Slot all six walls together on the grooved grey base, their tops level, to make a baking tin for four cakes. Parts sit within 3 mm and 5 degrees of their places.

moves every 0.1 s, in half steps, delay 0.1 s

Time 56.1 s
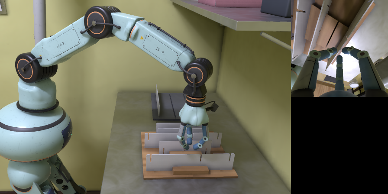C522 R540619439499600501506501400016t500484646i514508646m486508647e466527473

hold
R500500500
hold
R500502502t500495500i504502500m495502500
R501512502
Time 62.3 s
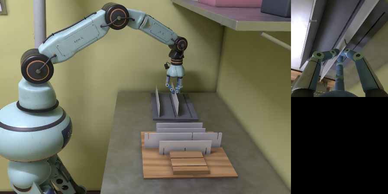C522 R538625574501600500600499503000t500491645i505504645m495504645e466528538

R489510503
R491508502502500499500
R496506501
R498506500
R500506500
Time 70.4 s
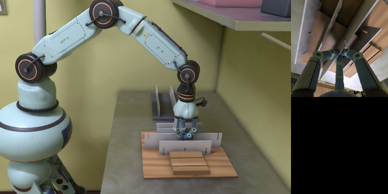C522 R538629472500600500507500400000t500490646i505504646m494504645e467520489

R500496500
R500484500t500529479
R500470500m532480467
R500458500
R500448502500500502500
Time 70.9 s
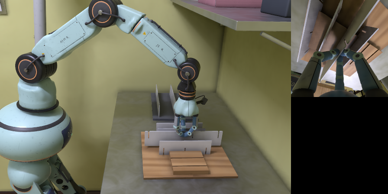C522 R538626472500600500507500400000t500491646i505504645m495504645e466518489

R504434517500494502500
R508424541500482500500
R514436578498466500500
R521454608498454500500
R525476624500448502500
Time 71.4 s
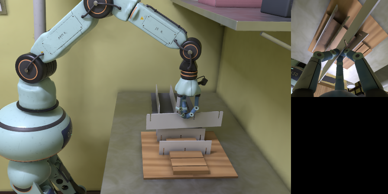C522 R540609481500600499520499402000t500491646i505504645m495504645e461512495

R526490630500444500500
R526498628500444500500
R524498628500446500500
R524500628500446500500
R524500628500444498500
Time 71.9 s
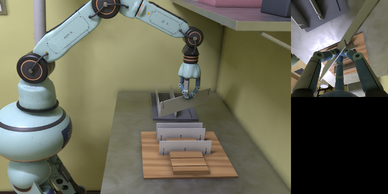C522 R546606520501600498570498429000t500491646i505504645m495504645e465516514

R524500628500444498500
R524500628500446498500
R527506626500446498500
R527512626500446498500
R526530620500448498500
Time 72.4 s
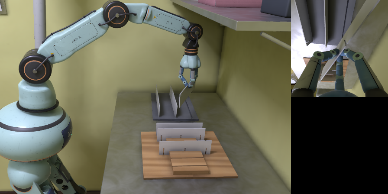C522 R553607555503600499596497474000t500491646i505504645m495504645e471530531

R524550603500456498500
R520568571502470499500
R514572536502486499500
R509556513
R505536503500498500500
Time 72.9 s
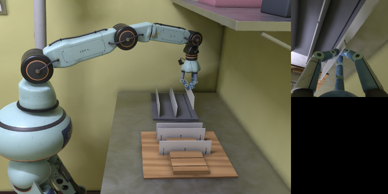C522 R557621575503600500600497502000t500491646i505504645m495504645e476551540

R502516500
hold
R500498498
hold
R500500500
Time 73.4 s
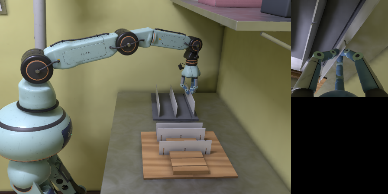C522 R558626575503600500600497503000t500491646i505504645m495504645e476555540

R498504501502500500500
R494510501506500501500
R494512501506500501500
R494510501504500501500
R496508501
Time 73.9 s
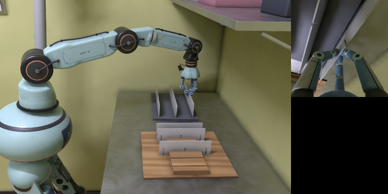C522 R557628575503600503600497503000t500491646i505504645m495504645e476552540

R498506500
R500506500
R500506500
R500504498
R501502494
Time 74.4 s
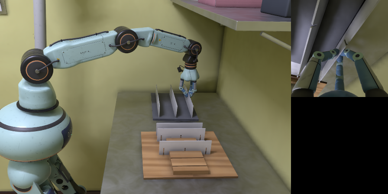C522 R556630575502600503600498503000t500491646i505504645m495504645e476552539

R501502494
hold
R500502498
R500504498498500501500
R502506499
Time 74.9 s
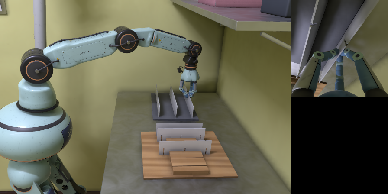C522 R556631575502600503600498503000t500491646i505504645m495504645e476552539

R502508499498500500500
hold
hold
R503504497
hold
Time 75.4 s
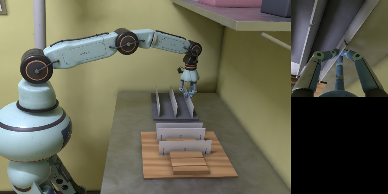C522 R556631575502600502600498503000t500491645i505504645m495504645e477554540

hold
hold
R500492498
R503480497
R509474498
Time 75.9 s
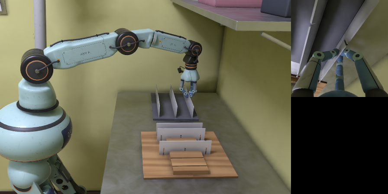C522 R557630575502600502600498503000t500491646i505504645m495504645e477554540

R512480501
R508490500
hold
R500498500
hold
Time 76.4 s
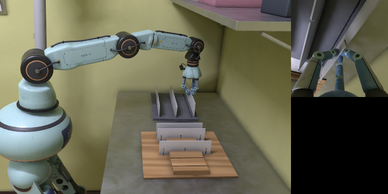C522 R559627574502600502600498503000t500491646i505504645m495504645e477558540

hold
R495504503500498500500
R491508504502498500500
R489506503502498500500
R489506501502498500500
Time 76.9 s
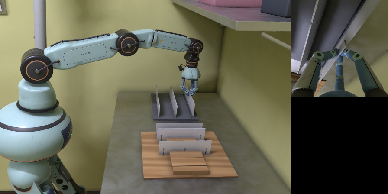C522 R557628575502600503600498504000t500491646i505504645m495504645e477554540

R493506502
R498508501
R500508500
R500506498
R501504496
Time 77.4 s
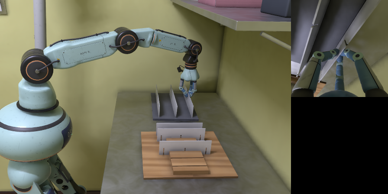C522 R556630575502600503600498505000t500491646i505504645m495504645e476553539

R499502496
R499502496
R501500496
R501502496498500500500
R500506498
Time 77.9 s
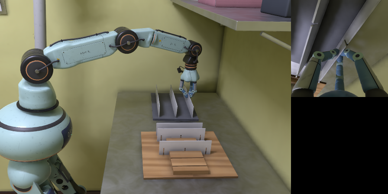C522 R556631575502600503600498505000t500491645i505504645m495504645e476553539

R500508498498500501500
R502506499
R503506497498500500500
R501504496
hold
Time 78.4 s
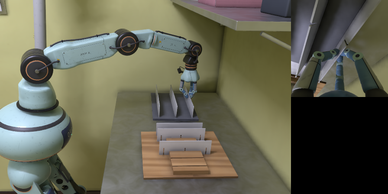C522 R557631575502600502600498505000t500491645i505504645m495504645e477555540

hold
R501492496
R503480497
R509476498
R512480501
R508490500
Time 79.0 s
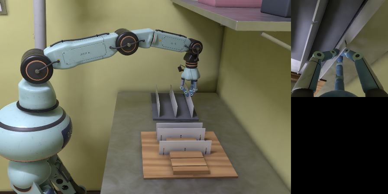C522 R558627574502600502600498505000t500491645i505504645m495504645e477557540

R502496500
hold
hold
R496504501502500500500
R491508504
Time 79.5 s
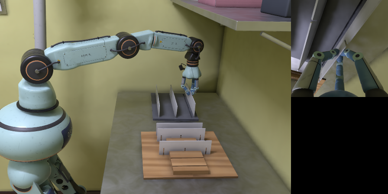C522 R558627575502600501600498505000t500491645i505504645m495504645e477558540

R491506504504498501500
R491506502
R496506501
R498506501
R500508500
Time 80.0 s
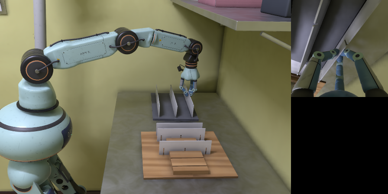C522 R556629575501600504600499506000t500491645i505504645m495504645e476553539

R500506500
R499504496
R499502494
hold
R501502496
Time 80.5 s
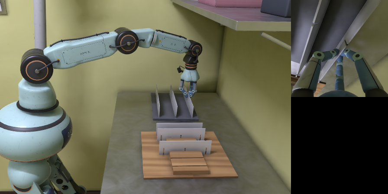C522 R556630575501600504600499506000t500491645i505504645m495504645e477553539

R500504498498500500500
R500506498
R500506498498500500500
R502506499
hold
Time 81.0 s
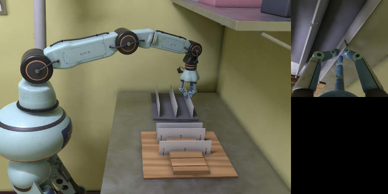C522 R556631575501600503600498506000t500491645i505504645m495504645e477554539

hold
R501504496
hold
hold
R501496496
R501488496
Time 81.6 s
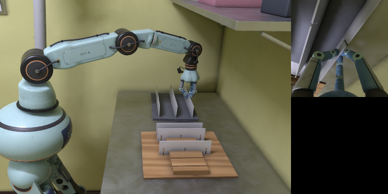C522 R556631575501600503600498506000t500491645i505504645m495504645e477554539

R503482497
R504480499
R508484502
R510488500
R506494499
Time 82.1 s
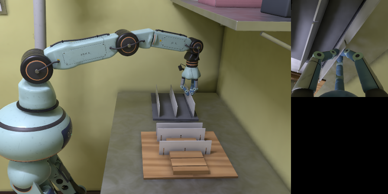C522 R558627575502600503600498506000t500491645i505504645m495504645e477555539

hold
hold
hold
R495504503
R491508504
R489508503502500499500
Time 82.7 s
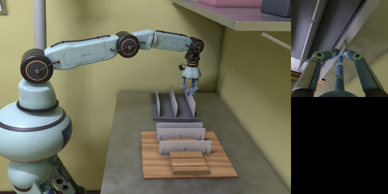C522 R558627575501600502600498506000t500491645i505504645m495504645e477557540

R491506502
R496504501
R498508501
R500508502
R500506500
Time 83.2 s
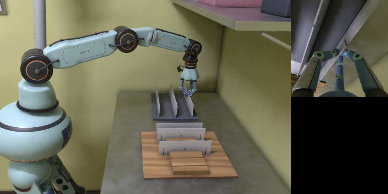C522 R556629575502600503600498506000t500491645i505504645m495504645e476552539

R501504496
R499502494
R499502494
hold
R500502498498502500500
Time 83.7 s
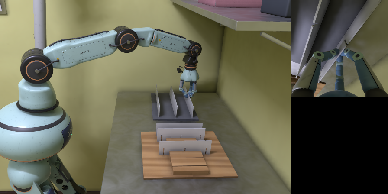C522 R556631575502600504600498506000t500491645i505504645m495504645e476552539

R500506498
R500508498498500500500
R502506499
hold
hold
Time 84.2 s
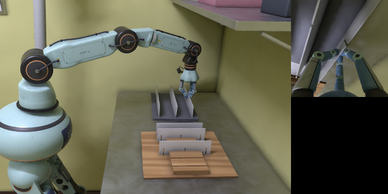C522 R556631575503600502600497505000t500491645i505504645m495504645e476553540

R500504498
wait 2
R501492496
R503480497
R509476498
R512480501
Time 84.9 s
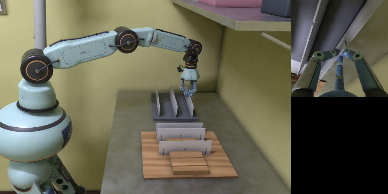C522 R557628574502600502600497505000t500491645i504504645m495504645e476552539

R508490502
hold
hold
hold
hold
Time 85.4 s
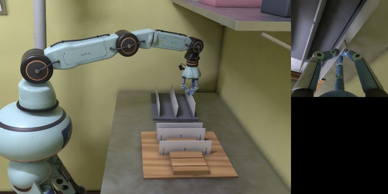C522 R558627575502600502600497505000t500491645i505504645m495504645e477556540

hold
R496502501
R491506502501500502500
R489506501
R492506500
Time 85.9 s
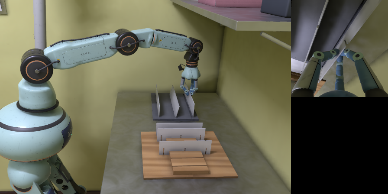C522 R557628575501600503600498505000t500491645i505504645m495504645e477555540

R494504501
R498506501
R500508500
R500508498
R501504496
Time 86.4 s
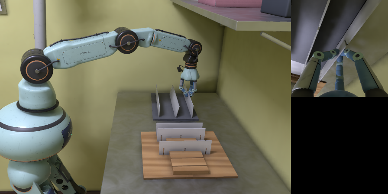C522 R556630575501600503600498505000t500491645i505504645m495504645e476553539

R499502496
R499500496
R501500496
R501504496
R500506498498500501500
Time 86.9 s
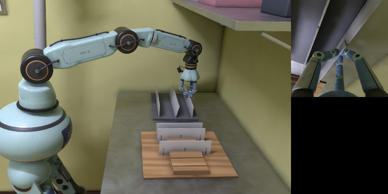C522 R556630575501600503600498505000t500491645i505504645m495504645e476553539

R500506498
R501506496
hold
R499502496
hold
hold
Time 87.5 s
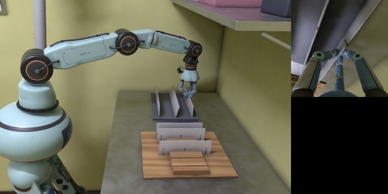C522 R556631575501600502600499505000t500491645i505504645m495504645e477554540

R501502496t500522485i473484476m526484477
R503502497t500508496i490494494m510494494
Rt500499500i501500500m499500500
Rt500497500i502501500m497501500
Rt500496500i504502500m496502500
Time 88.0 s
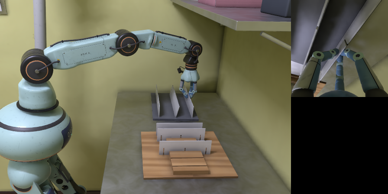C522 R556631575501600502600499505001t500490646i506505646m494505645e477555540

Rt500495500i506503500m495502500
Rt500495500m495502501
Rt500498500
Ri502501500m497501501
hold
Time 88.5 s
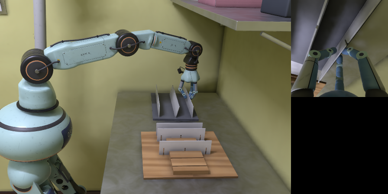C522 R557631574501600502600499505014t500483646i512508646m488507646e477556539

R500498500
R500494500
R500492500
R500488500
R500480500
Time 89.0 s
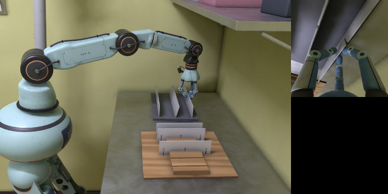C522 R557630574501600502600499505016t500484646i513508646m487508646e477555539

R500472500
R500468500
R500464502
R494462501
R471458501498500500500
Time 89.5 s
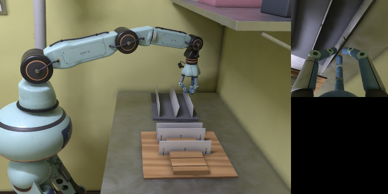C522 R557623575501600502600499505016t500484646i513509646m486508646e476553539

R444458501498502501500
R428482501498504501500
R428512499498504501500
R453526499
R482528500
